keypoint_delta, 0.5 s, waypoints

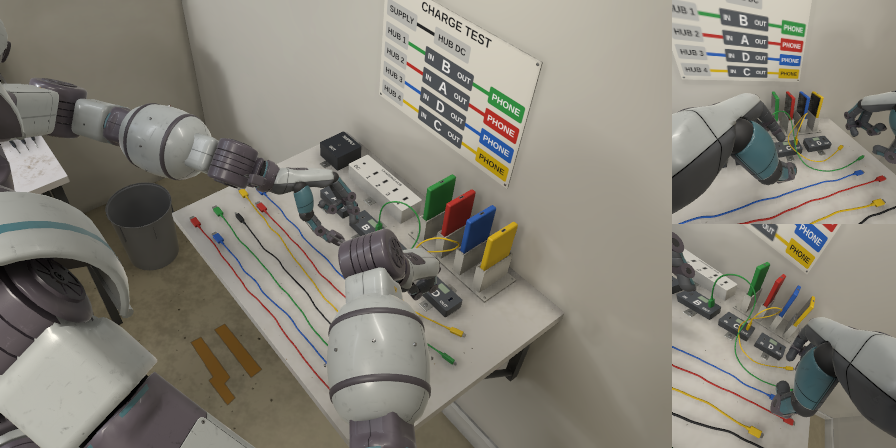R 133 955 700, 0 100 0, 80 0 59, 25, tips 24 27 133, 24 91 136, 9 54 93. L 6 928 873, 50 76 -42, -79 20 -59, 27, tips 21 -25 153, 22 -90 155, 9 -55 93. Base. Camera 1882, 0 73 69, 100 0 0

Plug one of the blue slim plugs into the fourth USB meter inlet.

R528576451512500510488500492t500507500i501488499m500500500 L569521433508447451484467434t500489500i501510500m500500500 B500500500
